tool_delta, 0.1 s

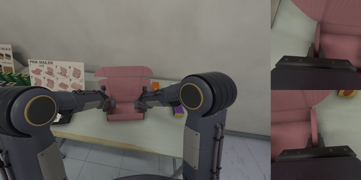R 47 588 491, -3 87 48, 100 0 6, 13. L -176 572 481, -3 86 50, 100 0 5, 12. Base. Camera 611, 0 66 75, 100 0 0

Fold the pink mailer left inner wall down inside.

R498501505500502500497 L491500514500499500498 B500500500
